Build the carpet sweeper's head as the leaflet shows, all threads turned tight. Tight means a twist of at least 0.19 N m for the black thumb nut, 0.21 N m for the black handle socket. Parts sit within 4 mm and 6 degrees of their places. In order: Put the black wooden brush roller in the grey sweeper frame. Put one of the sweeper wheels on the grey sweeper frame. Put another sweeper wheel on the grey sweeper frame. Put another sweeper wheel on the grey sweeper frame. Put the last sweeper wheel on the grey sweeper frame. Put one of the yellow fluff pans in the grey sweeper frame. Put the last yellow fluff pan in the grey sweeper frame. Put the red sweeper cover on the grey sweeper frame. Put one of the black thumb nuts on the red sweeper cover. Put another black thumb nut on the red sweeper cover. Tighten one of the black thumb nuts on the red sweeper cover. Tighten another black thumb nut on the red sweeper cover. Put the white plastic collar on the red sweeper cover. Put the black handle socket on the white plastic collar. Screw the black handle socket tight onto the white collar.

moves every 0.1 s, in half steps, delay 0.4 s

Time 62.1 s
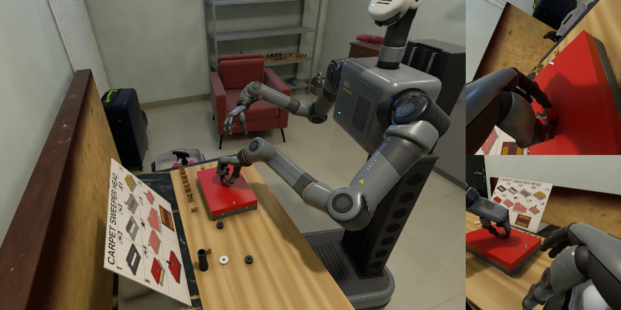C534 R501648521508581441416474452069t517504625i527590625m506589625r487540566e602640551 L486664454463590479570512430014t516476623i525435625m506455564r486458557e571624372

Rt500503500i500498499m500496499 L500462500t500507500i501492500m500500506r500501505e485480491
Rt500501500i500498500m500499500 L500460498i501493500m500500504r500501505e487484493
Rt500501500m500499500 L500470500t500504500m500500503
Rt500507500i500498500m500497500r500500499 L500484500i500498500
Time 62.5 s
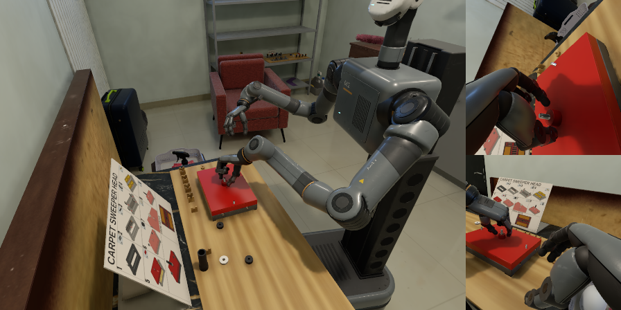C534 R501648521508581441416474452055t517510624i527582625m506581625r487540566e602640551 L486661454463590479570512430022t517481623i526428625m506456570r487459562e570623372

Rt500501500i500499500m500500499r500500501 L500492500
Rt500501500i500501500m500501500
Rt500499500r500500501
Ri500501500
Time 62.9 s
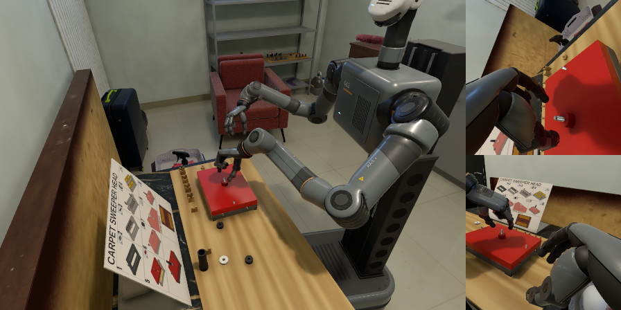C534 R501648521508581441416474452050t517513624i527579625m506579625r487540566e601640551 L486655454463590479570512430030t517486623i526421625m506457574r487460566e568620371

Lt500501500i500498500m500500501
Lt500506501i501492501m500499512
Lt500516501i502482501m500490531
Lt500522499i502480499m500462545
Lt500519498i502482498m500440536
Lm500455518
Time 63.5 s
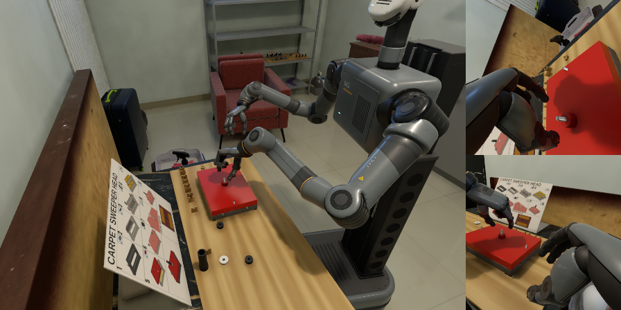C534 R501648521508581441416474452050t517514624i527580625m506580625r487540567e601640551 L486654454463590479570512430032t517487623i527420625m506457575r487460566e568620371

Lm500474502
Li500498500m500489499
hold
L501500494500498500500t500496501i499511501m500506499
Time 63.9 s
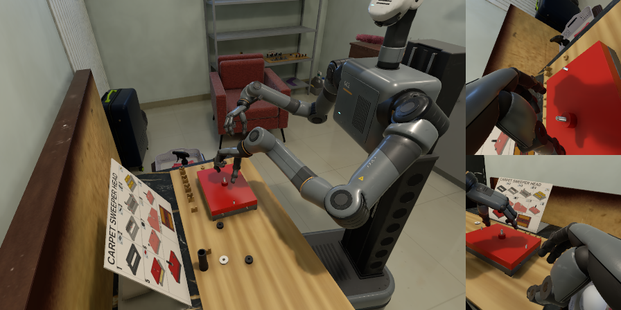C534 R501648521508581441416474452050t517514624i527580625m506580625r487540567e601640551 L486654454463590479570512430081t516508623i529399625m506422623r487460566e568620371

L503500486502492500500t500490502i498516502m500511500
L509500463506480499500t500485502i499514501m500512500
L518500430513462496500t500486500i499511500m500512500
L523500403517448495500t500490500i499510500m500512500
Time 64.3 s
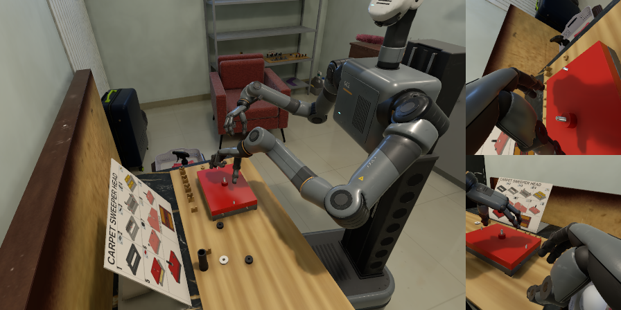C534 R501648521508581441416474452050t517514624i527580625m506580625r487540567e601640551 L486654454463590479570512430096t516512622i529394623m506394625r487460566e568620371

L526500387520440494500t500491500i499510500m500512500
L529500381520436494500t500489500i499511500m500512500e560516465
L530500379520434494500t500490500i499510500m500512500e558510466
L528498377520432494500t500491500i499506500m500505500
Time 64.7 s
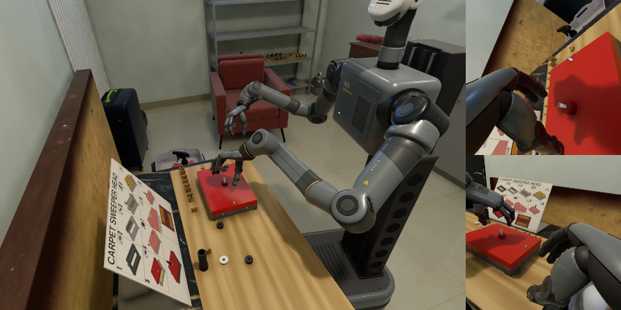C534 R501648521508581441416474452050t517514624i527580625m506580625r487540567e601640551 L489654443469593478583515447067t517496624i527413625m506410625r487460566e576625365

L528500377520432492500t500501500i500502500
L528508377520434494500t500497499i500504499m500503499r500500499
L530522378518434493500t500498500i500501500m500502500r500500501
L529542381518436493500t500495500m500502500e553510490
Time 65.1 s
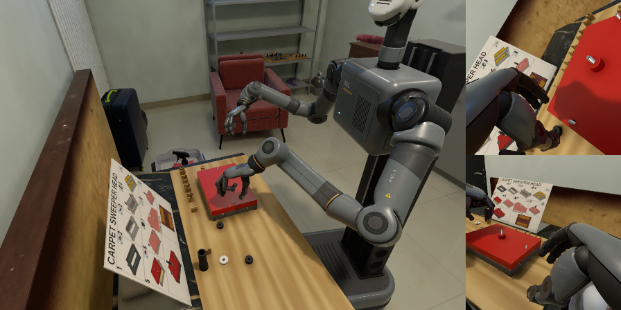C534 R501648521508581441416474452050t517514624i527580625m506580625r487540567e601640551 L495654421482596481598516487044t517485624i526425625m506424625r487460566e587627359

L527562391518442493500t500495500i500501500m500502500r500500499
L521562414513454494500t500498500i500499500m500501500r500500499
L512544447507472497500r500500499
L505522476502486498500i500499500m500499500r500500501
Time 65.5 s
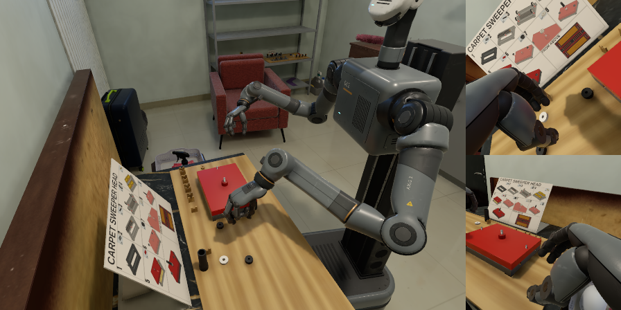C534 R501648521508581441416474452050t517514624i527580625m506580625r487540567e601640551 L502657392495600492590508542036t517481624i526429625m506428624r487460567e602630355

L502508492
hold
hold
hold
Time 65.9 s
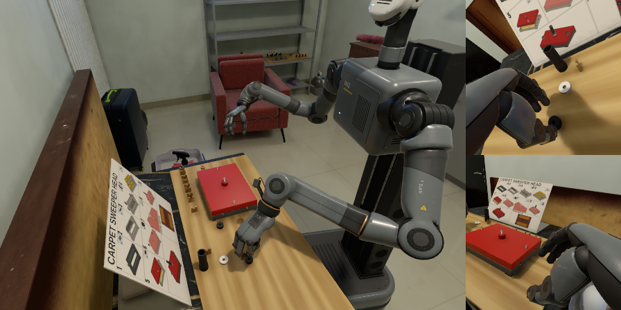C534 R501648521508581442416474452050t517514624i527580625m506580625r487540567e601640551 L506669376500600500575500567033t517478624i526428625m506429624r487460566e608632356

L500512500
L500524500
L500528502
L500526502
L500522500
